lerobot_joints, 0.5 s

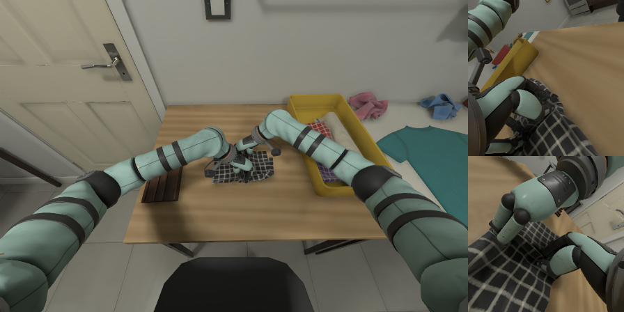R joints 58 30 -49 76 104 -76 -25, 524 -34 14, 0 1 -100, 5 100 1, 0, tips 15 36 103, 20 48 105, 4 48 104. L joints 57 28 -56 90 95 -71 -13, 444 -34 13, 0 -2 -100, 4 100 -2, 0, tips 13 -37 102, 18 -47 104, 4 -48 104. Torso joints 233. Base. Head 0 46. Camera 145 0 548, 59 0 -81, 0 -100 0
{"right_j1.pos": 58.5, "right_j2.pos": 30.2, "right_j3.pos": -48.8, "right_j4.pos": 75.8, "right_j5.pos": 103.8, "right_j6.pos": -75.8, "right_j7.pos": -25.3, "right_grip.pos": 0, "right_thumb_x.pos": 15.2, "right_thumb_y.pos": 35.9, "right_thumb_z.pos": 102.5, "right_index_x.pos": 19.7, "right_index_y.pos": 48.1, "right_index_z.pos": 104.7, "right_middle_x.pos": 4.4, "right_middle_y.pos": 47.5, "right_middle_z.pos": 103.7, "left_j1.pos": 57.1, "left_j2.pos": 28.0, "left_j3.pos": -56.2, "left_j4.pos": 90.3, "left_j5.pos": 95.1, "left_j6.pos": -71.2, "left_j7.pos": -13.4, "left_grip.pos": 0, "left_thumb_x.pos": 12.5, "left_thumb_y.pos": -37.0, "left_thumb_z.pos": 102.1, "left_index_x.pos": 17.8, "left_index_y.pos": -47.5, "left_index_z.pos": 104.2, "left_middle_x.pos": 4.1, "left_middle_y.pos": -47.9, "left_middle_z.pos": 104.0, "t1.pos": 233.1, "forward.pos": 0.0, "left.pos": 0.0, "turn_left.pos": 0.0, "pan.pos": -0.1, "tilt.pos": 45.9}

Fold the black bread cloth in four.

{"right_j1.pos": 59.8, "right_j2.pos": 31.6, "right_j3.pos": -48.6, "right_j4.pos": 78.0, "right_j5.pos": 105.2, "right_j6.pos": -77.3, "right_j7.pos": -22.7, "right_grip.pos": 0, "right_thumb_x.pos": 17.3, "right_thumb_y.pos": 63.9, "right_thumb_z.pos": 86.5, "right_index_x.pos": 15.9, "right_index_y.pos": 28.7, "right_index_z.pos": 95.3, "right_middle_x.pos": 4.3, "right_middle_y.pos": 39.7, "right_middle_z.pos": 99.8, "left_j1.pos": 58.8, "left_j2.pos": 29.2, "left_j3.pos": -55.8, "left_j4.pos": 92.5, "left_j5.pos": 96.6, "left_j6.pos": -72.6, "left_j7.pos": -10.8, "left_grip.pos": 0, "left_thumb_x.pos": 17.1, "left_thumb_y.pos": -62.9, "left_thumb_z.pos": 86.9, "left_index_x.pos": 16.3, "left_index_y.pos": -29.2, "left_index_z.pos": 95.2, "left_middle_x.pos": 4.2, "left_middle_y.pos": -39.3, "left_middle_z.pos": 99.9, "t1.pos": 233.3, "forward.pos": 0.0, "left.pos": -0.1, "turn_left.pos": 0.0, "pan.pos": -0.1, "tilt.pos": 45.9}
